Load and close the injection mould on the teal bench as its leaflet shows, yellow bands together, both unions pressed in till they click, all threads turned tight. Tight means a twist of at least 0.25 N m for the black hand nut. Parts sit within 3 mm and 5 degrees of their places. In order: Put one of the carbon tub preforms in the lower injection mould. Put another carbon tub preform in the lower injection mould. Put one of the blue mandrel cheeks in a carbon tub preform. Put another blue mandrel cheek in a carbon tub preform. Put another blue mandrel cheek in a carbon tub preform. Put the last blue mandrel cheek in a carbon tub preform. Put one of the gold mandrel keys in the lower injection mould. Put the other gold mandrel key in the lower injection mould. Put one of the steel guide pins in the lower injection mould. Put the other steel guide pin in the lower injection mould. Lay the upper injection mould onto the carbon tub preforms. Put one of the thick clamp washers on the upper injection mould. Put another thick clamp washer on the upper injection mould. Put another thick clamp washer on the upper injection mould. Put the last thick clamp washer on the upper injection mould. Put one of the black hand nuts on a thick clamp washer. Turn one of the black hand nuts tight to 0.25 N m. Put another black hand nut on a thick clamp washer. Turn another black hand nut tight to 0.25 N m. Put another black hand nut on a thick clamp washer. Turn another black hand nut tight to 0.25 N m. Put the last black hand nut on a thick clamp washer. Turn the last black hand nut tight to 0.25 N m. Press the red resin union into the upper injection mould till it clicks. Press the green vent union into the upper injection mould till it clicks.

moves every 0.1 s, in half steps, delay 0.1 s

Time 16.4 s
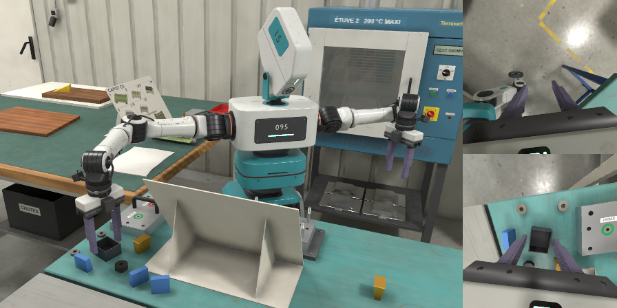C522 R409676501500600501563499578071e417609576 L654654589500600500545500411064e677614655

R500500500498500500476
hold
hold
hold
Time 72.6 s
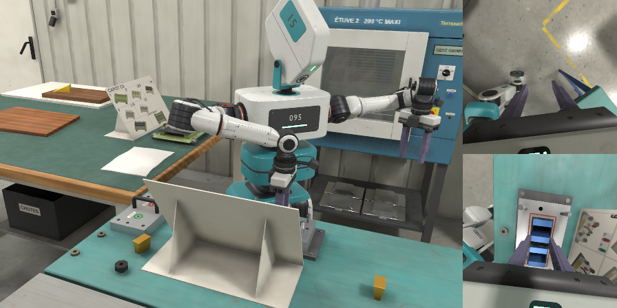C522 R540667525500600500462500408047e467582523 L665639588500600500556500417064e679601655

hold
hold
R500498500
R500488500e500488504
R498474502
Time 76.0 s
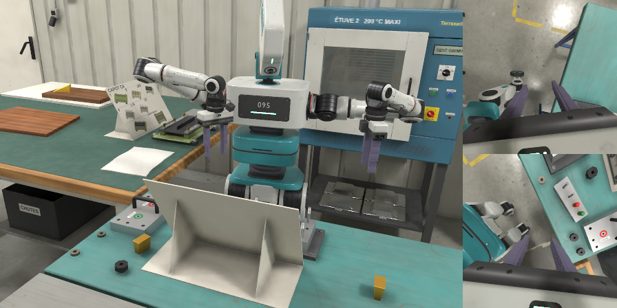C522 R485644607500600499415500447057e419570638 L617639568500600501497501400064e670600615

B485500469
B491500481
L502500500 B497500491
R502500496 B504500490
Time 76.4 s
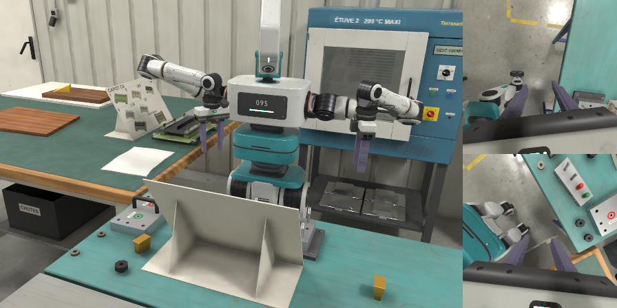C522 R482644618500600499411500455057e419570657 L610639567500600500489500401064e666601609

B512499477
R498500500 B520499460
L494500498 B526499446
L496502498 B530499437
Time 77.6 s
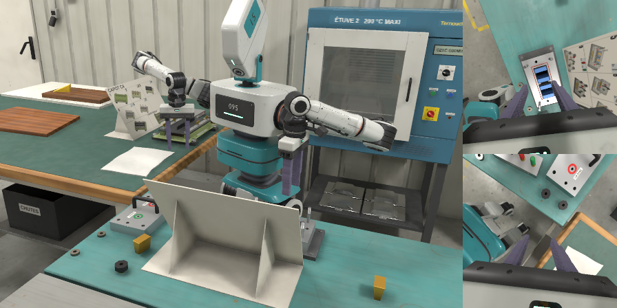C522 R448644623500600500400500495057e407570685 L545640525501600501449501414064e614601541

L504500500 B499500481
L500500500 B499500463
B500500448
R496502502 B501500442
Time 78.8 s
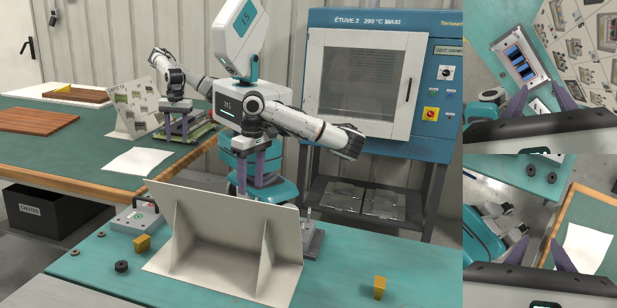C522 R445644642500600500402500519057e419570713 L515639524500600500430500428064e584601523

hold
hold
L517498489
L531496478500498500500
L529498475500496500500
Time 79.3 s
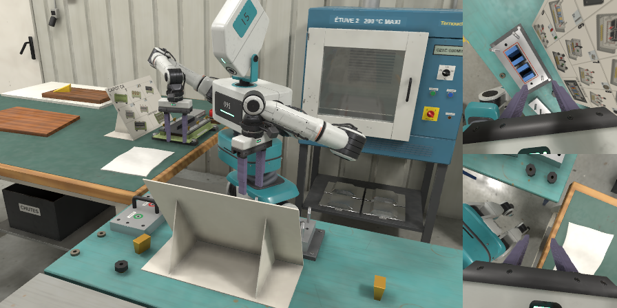C522 R444644643500600500402500519057e419570713 L517639523501600500430501428064e585602524

L523504479
L521506483500498500500
Re500500502 L521506485e519504511
L521506483500498500500e519500511
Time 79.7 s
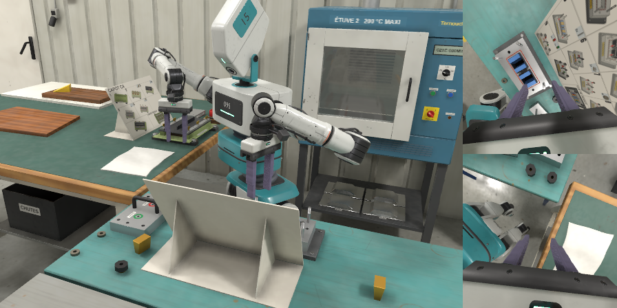C522 R444644643500600500402500519057e419570713 L522640519500600501432500427064e589605526

L523506483500498498500e517502511
L525506481498496500500e519506511
L544514466498494500500e533510522
L567522447500492500500e546510534
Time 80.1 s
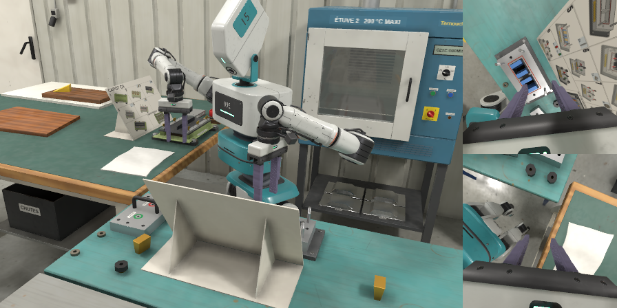C522 R444644643500600500402500519057e419570713 L527641515500600500433500426064e593606528

L577528440500490500500e550506541
L579528440500488500500e546494540
L579528440500488500500e542482538
Re502498500 L577528438498488500500e534470538
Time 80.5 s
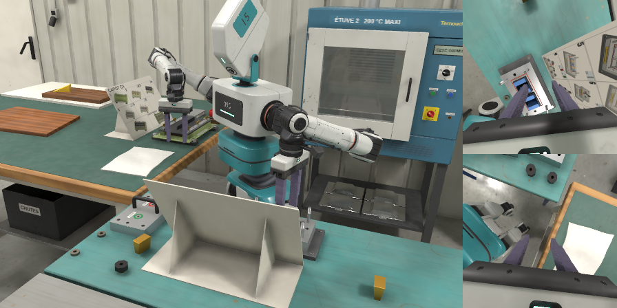C522 R445644643500600500402500519057e419570713 L543646503500600501439501421064e603607537

L577528438498486500500e526466531
L579528438498486498500e517476521
L579528438498486498500
L577530438498488500500
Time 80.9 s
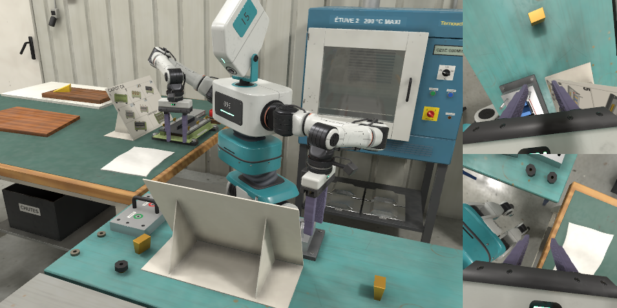C522 R444644643500600499402500519057e419569713 L560652489500600501447501415064e609601543

L577530438498488500500
L579530438498488500500
L577530438498488500500
L575532440498490500500e483510479
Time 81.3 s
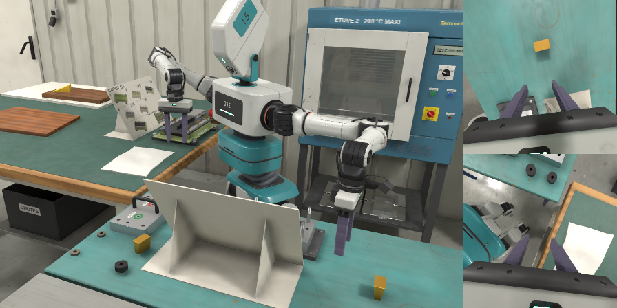C522 R445644643500600500402500519057e419569713 L577659476500600501455501411064e609600543

L569532443498492498500
L563532449498492498500
L544528462
L525524475498498500500
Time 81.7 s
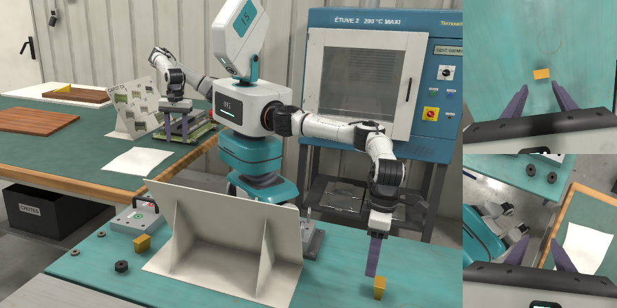C522 R445644643500600500402500519057e419570713 L593666464500600501462501408064e604601537

L511516487
hold
hold
hold
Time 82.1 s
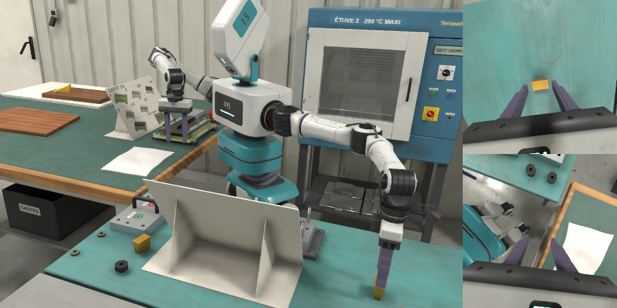C522 R444644643500600500402500519057e419570713 L597669460500600500462500407064e602602535

L498514500
L498526500
L498526500
L498520500
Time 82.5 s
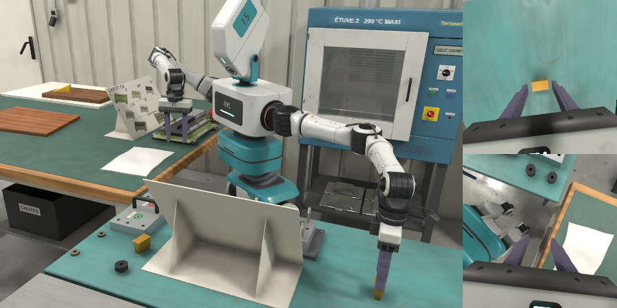C522 R444644643500600500402500519057e419570713 L597672460500600500462500407064e602602535

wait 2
L500500500
hold
L502500500500500500473
hold
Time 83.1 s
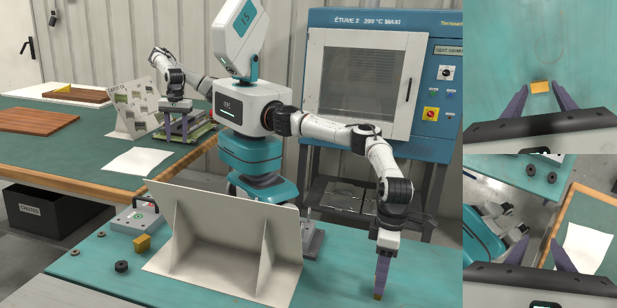C522 R444644643500600500402500519057e419570713 L597674460500600500462500407064e602602535

L500500500
hold
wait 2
L500498500
L498486500
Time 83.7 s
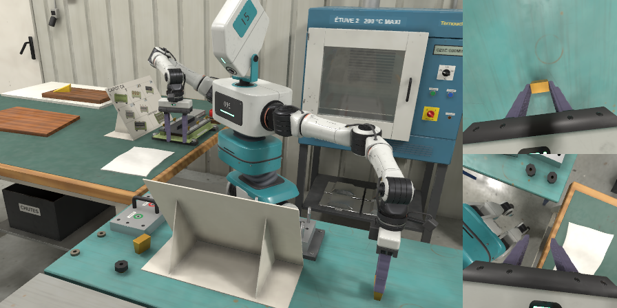C522 R445644643500600500402500519057e419570713 L597674460500600500462500407047e602602535

L498470504
L491452512
L483440523
L466438542498500500500e532498534
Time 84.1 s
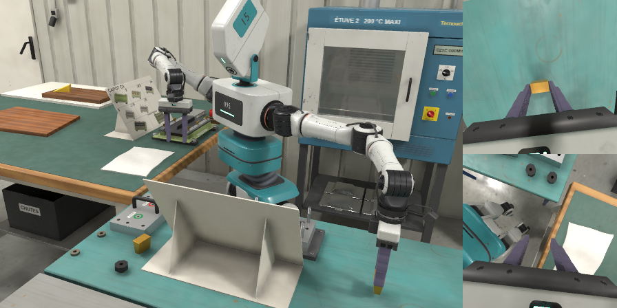C522 R445644643500600500402500519057e419570713 L596668461500600500462500407047e603601536

L453440560
L445448569498500502500
L440458575
L438464577500500504500
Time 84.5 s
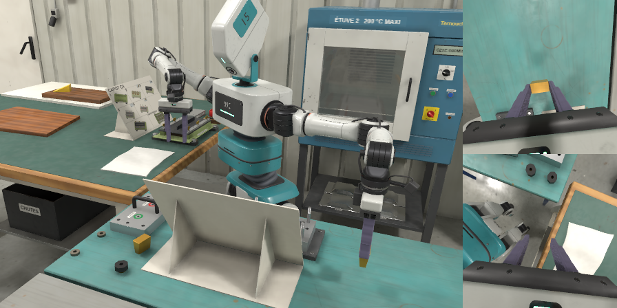C522 R445644643500600500402500519057e419570713 L587656473500600497462497407047e611600545

L436468577498500504500
L436470579e518482533
L434468581500500504500e515480529
L434468579500500504500e511476525
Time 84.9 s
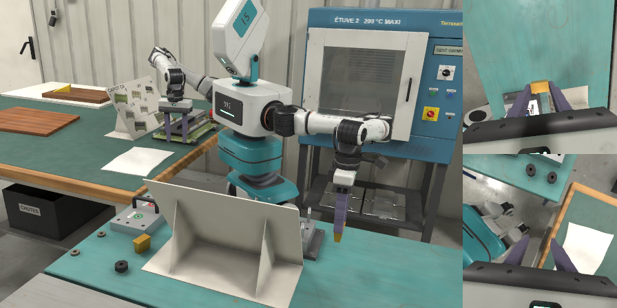C522 R445644643500600500402500519057e419570713 L573648489499600494462495407047e616597553

L436470579500500504500e507476520
L434476581500500502500e504486510
L434482581498500502500e502484508
L436504577e500474508
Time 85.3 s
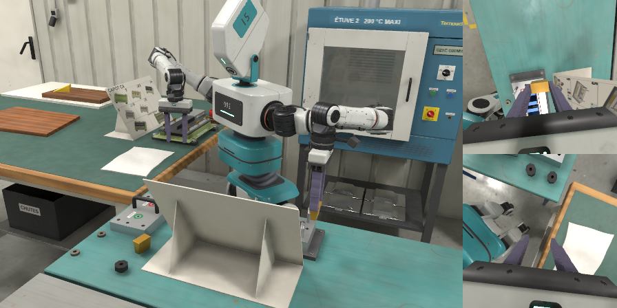C522 R445644643500600500402500519057e419570713 L559642507498600492463492408047e618593558

L442530571500500504500e500486506
L455556552
L472570531
L487562513
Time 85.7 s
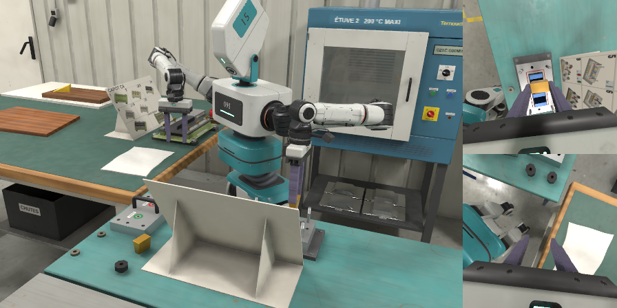C522 R444644643500600500402500519057e419570713 L548647521497599490463490408047e618590559

L496542504
L500520500
hold
L500500500
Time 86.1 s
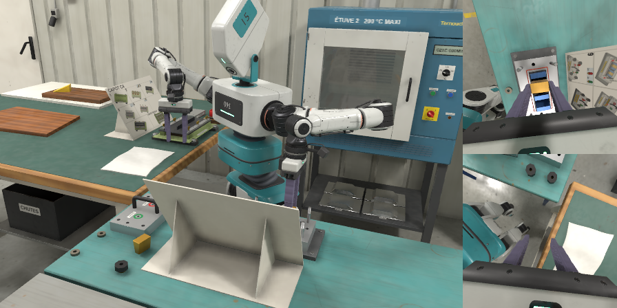C522 R445644643500600500402500519057e419570713 L546657523497600491463490408047e618590559

hold
hold
L500506500498500500500
L502512500
L502508502
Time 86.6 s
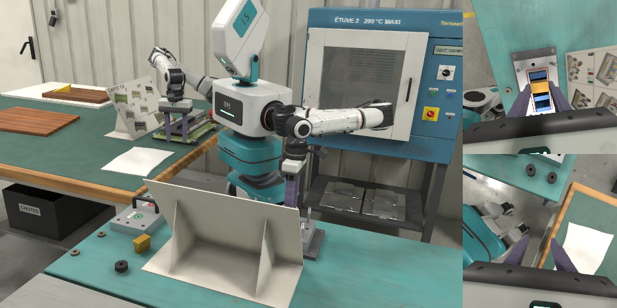C522 R444644643500600500402500519057e419570713 L546659523497599490463490408047e618590559

L502504504
L500504502
L500508500502500500500
L498512498512500497500
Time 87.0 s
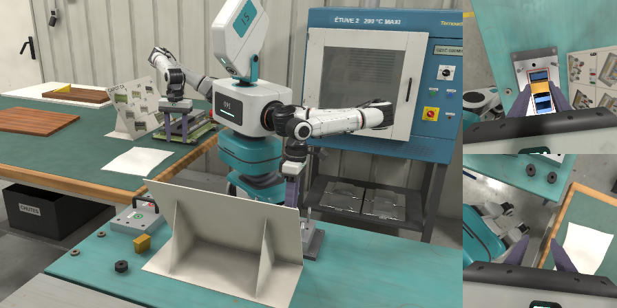C522 R444644643500600500402500519057e419570713 L547660523496599490463489408047e618590560

L498514496518500493500
L498520498514500493500
L498524500
L500522502
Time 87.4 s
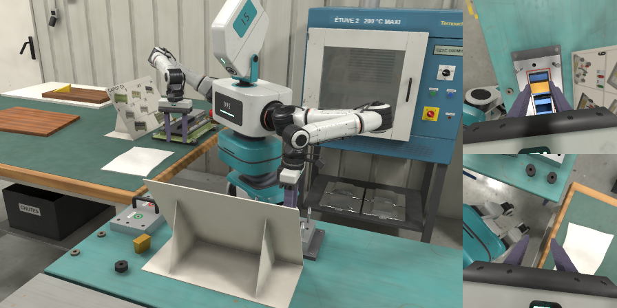C522 R444644642500600500402500519057e419570713 L546664523501600500463501407047e615590553

L500518502
L500510502
hold
hold
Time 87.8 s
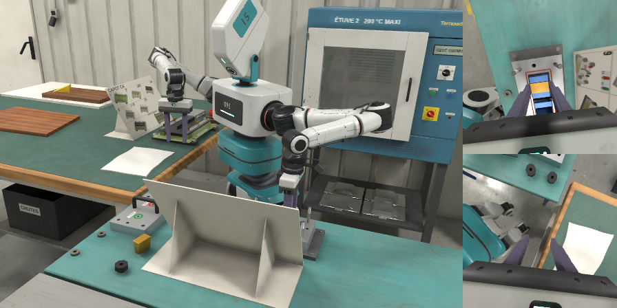C522 R445644643500600500402500519057e419570713 L546667523501600500463500407047e614590553

L498500502500500500516
hold
L500500502
hold
hold
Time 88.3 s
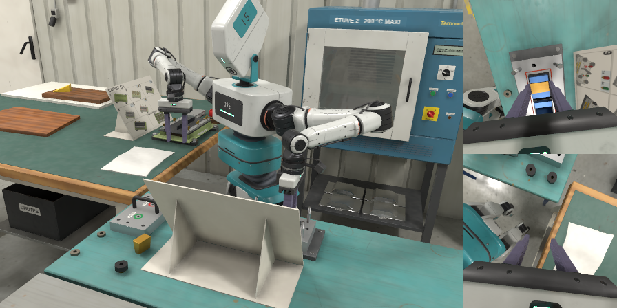C522 R445644643500600500402500519057e419570713 L546667523501600499463500407053e614590553

hold
L500498498
L500486498
L498470500e504506502
L488452501e498510492
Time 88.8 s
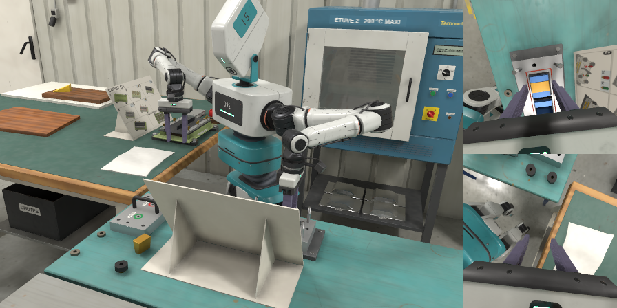C522 R445644643500600500402500519057e419570713 L546666523500600500463500407063e614589553

L474440503500502500500e487510475
L448440505502504500500e467516446
L422446508502504500500
L405458511500504500500
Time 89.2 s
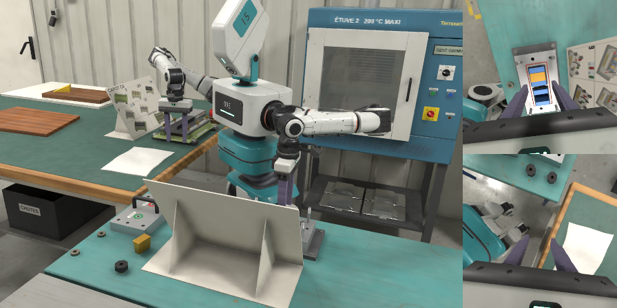C522 R445644643500600500402500519057e419570713 L540654524500600499461499408063e611592547

L399468511500504500500
L397476513502506500500
L395478511500506500500
L396480507500506500500e365546433
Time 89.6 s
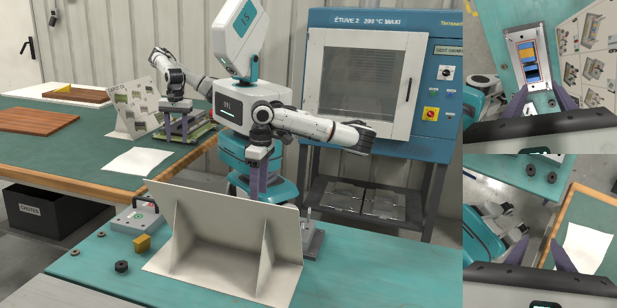C522 R445644643500600500402500519057e419570713 L519646526500600500458500409063e590601527

L396478503500506500500e376518454
Re500498500 L396476499500506500500e387492470
L396478495500506502500e395480481
Re502498500 L397480487498508502500e402476491
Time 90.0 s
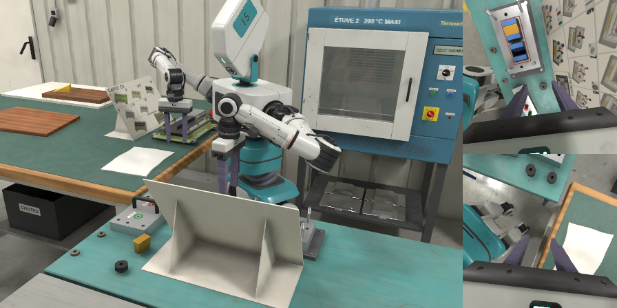C522 R444644643500600500402500519057e419570713 L496641527501600501454501411063e562607516

Re498508500 L399480481498508502500e410468498
L399478477500506502500e416456506
L399478471500506502500e423446512
L402480465500506502500e423440520
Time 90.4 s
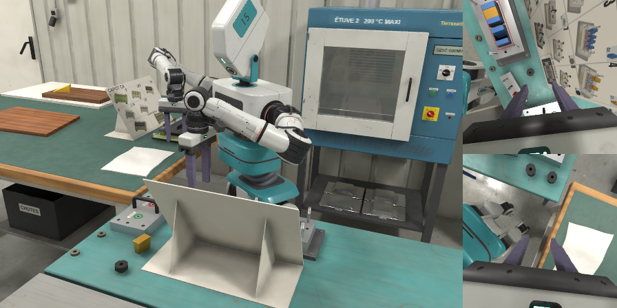C522 R444644643500600500402500519057e419570713 L474636524501600501450501414063e541599515

L404480461500506504500e427442526
L408484461498506504500e424454532
L412492462498506504500e420472536
L414512462
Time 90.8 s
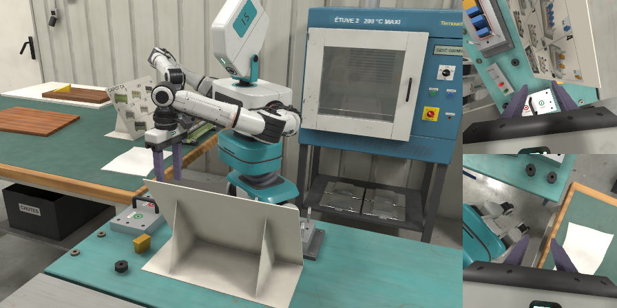C522 R444644643500600500402500519057e419570713 L453632516501600501446501416063e523587522

L420536462498504502500
L435566469498504502500
L453588478498504502500
L475600485
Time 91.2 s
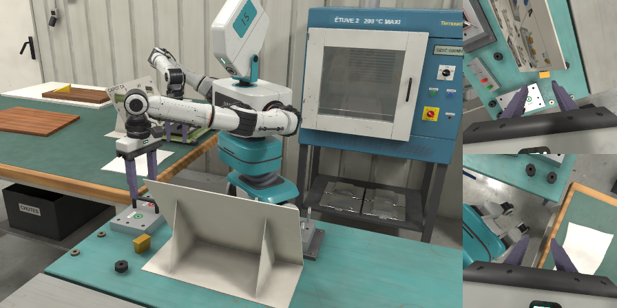C522 R444644643500600500402500519057e419570713 L436638509501600501444501417063e505588531

L488602491
L496592496
L500578498
L500560500500500502500
